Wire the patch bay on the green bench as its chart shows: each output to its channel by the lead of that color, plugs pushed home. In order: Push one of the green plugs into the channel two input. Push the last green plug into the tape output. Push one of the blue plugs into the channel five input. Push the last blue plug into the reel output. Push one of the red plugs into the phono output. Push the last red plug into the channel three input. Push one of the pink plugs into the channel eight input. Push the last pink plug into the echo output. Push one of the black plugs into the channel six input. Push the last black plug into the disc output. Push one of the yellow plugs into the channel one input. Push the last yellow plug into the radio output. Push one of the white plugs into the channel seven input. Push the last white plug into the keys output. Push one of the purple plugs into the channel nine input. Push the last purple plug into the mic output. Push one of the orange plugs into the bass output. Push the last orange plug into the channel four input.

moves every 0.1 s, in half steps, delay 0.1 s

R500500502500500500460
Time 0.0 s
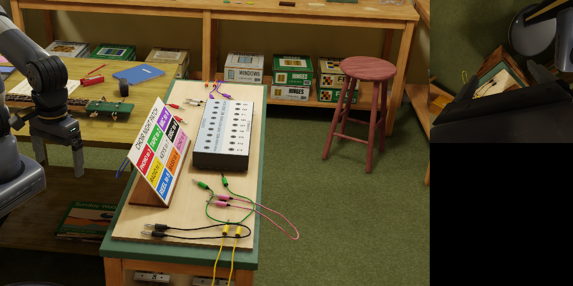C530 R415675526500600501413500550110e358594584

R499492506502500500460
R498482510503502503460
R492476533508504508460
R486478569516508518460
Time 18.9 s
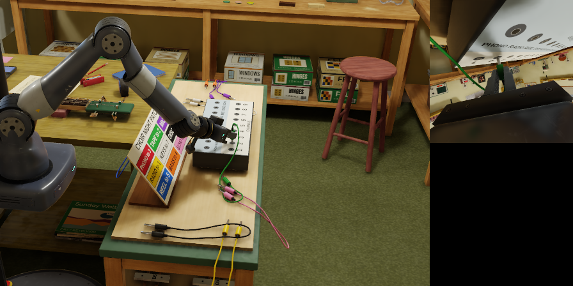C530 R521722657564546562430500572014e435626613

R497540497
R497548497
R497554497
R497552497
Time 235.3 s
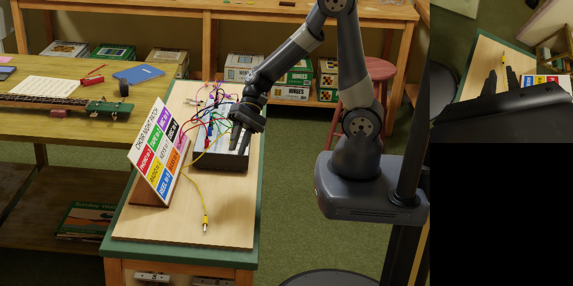C530 R517707593476565428418447479023e575600623

R434578451485520445500
R436584451489518446500
R445582456493516453500
R456574462497514462500
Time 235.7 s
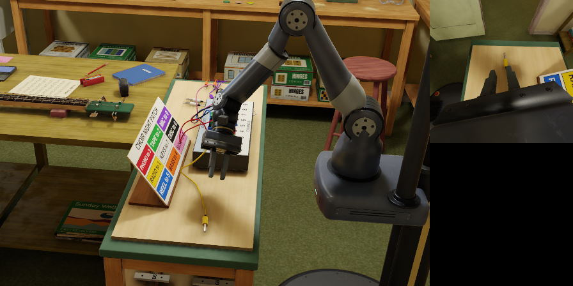C530 R504723581493565424401484495023e551616621

R472556472498510477500
R485542478499506487500
R495526486
R499512494500502498500
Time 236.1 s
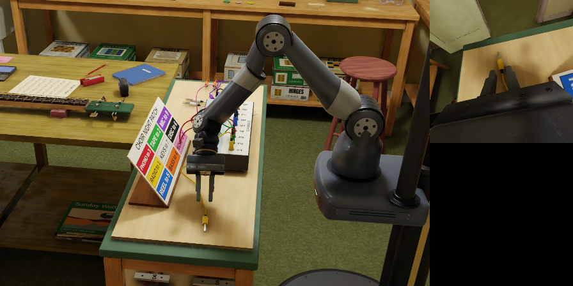C530 R498735575499564424400500501023e542625618

hold
hold
hold
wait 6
R504500493
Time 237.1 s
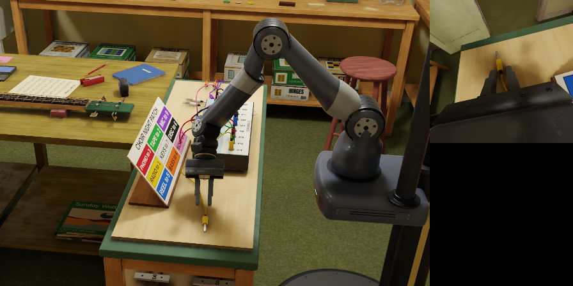C530 R498736575499565424400501501023e542625618

R507502481
R508510469
R509516465500500502500
R507522471
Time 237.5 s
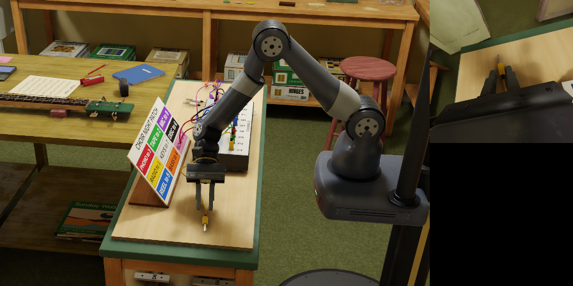C530 R499738569499565424400500501023e541626614

R505526481
R502522490
R501516496
R502510500
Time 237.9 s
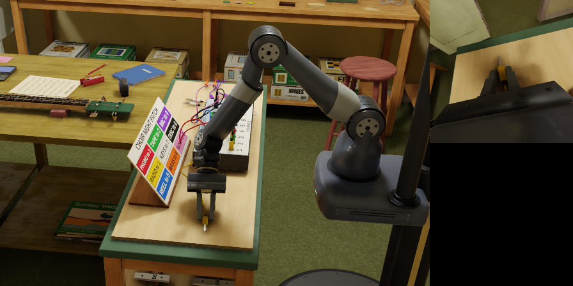C530 R500743566499564424400500501023e539630612

R502504500
hold
R502498500500498500476
hold
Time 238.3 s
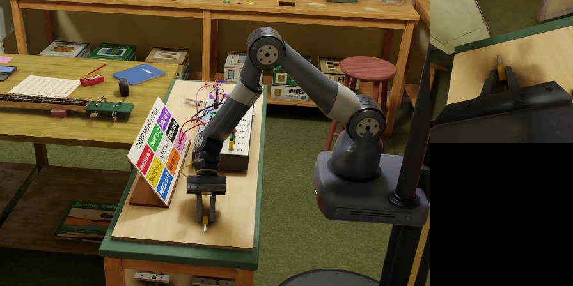C530 R500744566499564424400500501018e538630612

hold
hold
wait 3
R501486502500500502500
R501470504499500504500
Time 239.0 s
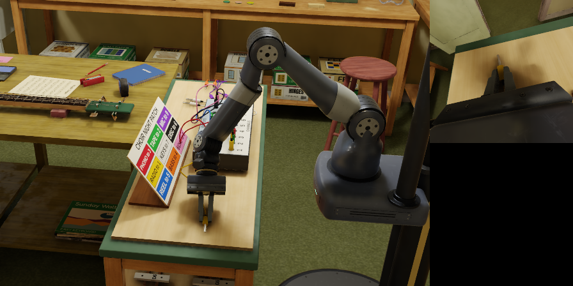C530 R500744566500564424400500500013e539630612

R503444513501496511500
R502420523503492521500
R503402540508488535500
R501394554512484544500
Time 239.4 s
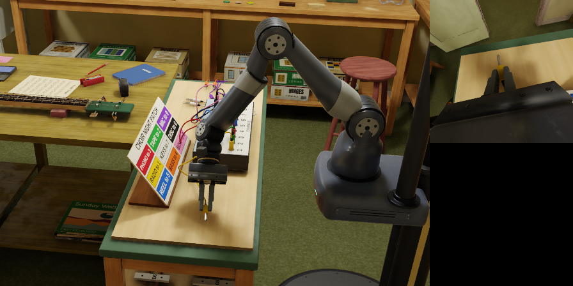C530 R500730569494565425401487497013e550617615

R503402563513480548500
R502414566517478549500
R501426570519480548500
R502434575521480548500
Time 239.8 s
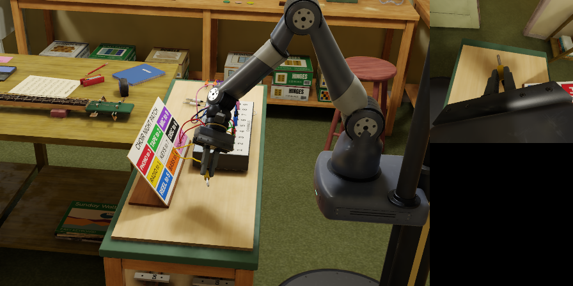C530 R500709583480569430414454479013e568603619

R503448579525478547500
R500456582528478546500
R501466589530476545500
R502476593533476541500
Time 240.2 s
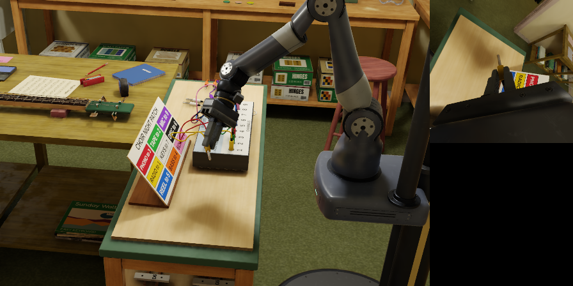C530 R500699598467571438436435459013e579599622

R502484593534476539500
R502492593536476538500
R502500591538476536500
R503504589541476535500
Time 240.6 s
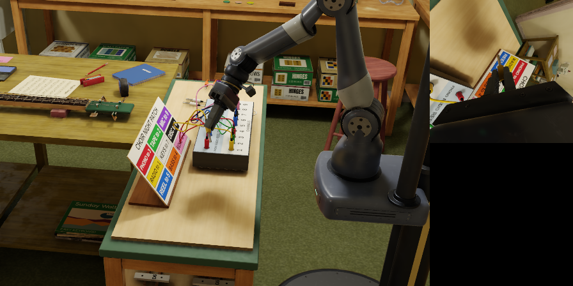C530 R500696621453573451471435430013e586597626

R502508585542476531500
R501512581545476528500
R502518577547476526500
R503522573548476524500
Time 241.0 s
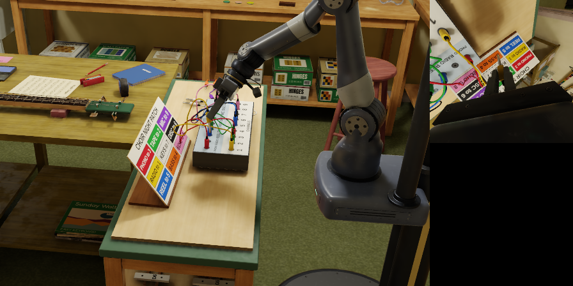C530 R500698640444575465498457410013e587597629

R502528566547476520500
R502536558544476515500
R501542546536482511500
R502546533527488509500
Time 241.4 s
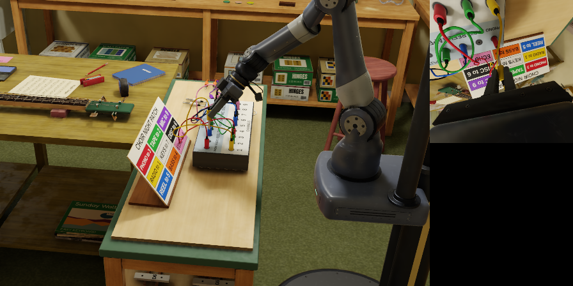C530 R500705653438575479519489402013e584599634

R502540517515492506500
R502534509508496502500
R501522502
R502510500502500500500
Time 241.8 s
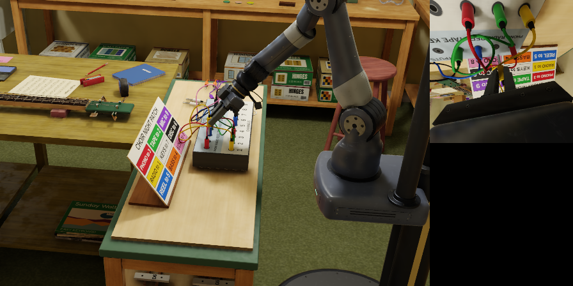C530 R500713657436575484524500403013e579602638

hold
R500500500
hold
hold
